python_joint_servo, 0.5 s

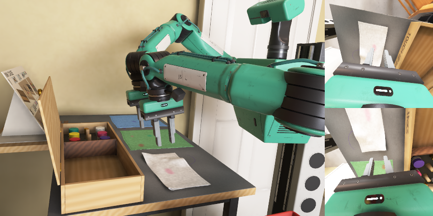R joints 124 -6 -127 79 144 -71 137, 544 96 124, -17 -4 -98, 96 22 -18, 29. L joints 97 56 -90 111 106 -98 -20, 503 267 123, -17 -4 -98, 96 23 -18, 29. Torso joints 558. Base. Camera 600 939 351, -12 -97 -20, -99 11 6
right.servo_j([2.163, -0.101, -2.216, 1.386, 2.511, -1.235, 2.383])
right.gripper.move(0.029)
left.servo_j([1.700, 0.969, -1.564, 1.943, 1.844, -1.707, -0.342])
left.gripper.move(0.029)
torso.move(0.558)
base.move(0.000, 0.000, 0.000)

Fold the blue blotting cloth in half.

right.servo_j([2.163, -0.100, -2.216, 1.387, 2.510, -1.234, 2.384])
base.move(-0.019, 0.037, -0.225)
